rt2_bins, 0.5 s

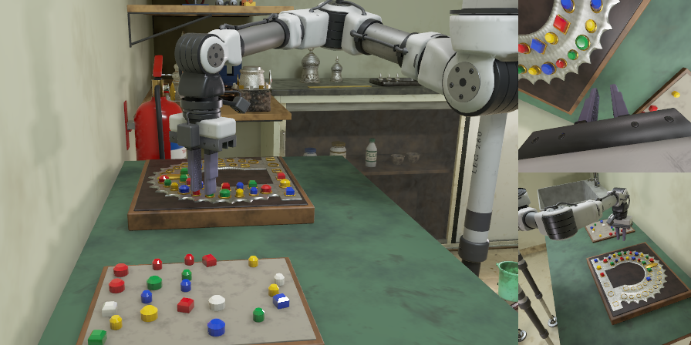R 680 -120 88, 0 -1 -100, -70 72 -1, 22. Base. Camera 743 753 364, -17 -94 -28, -98 18 1

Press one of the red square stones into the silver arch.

0 131 223 125 129 128 63 204 128 128 128
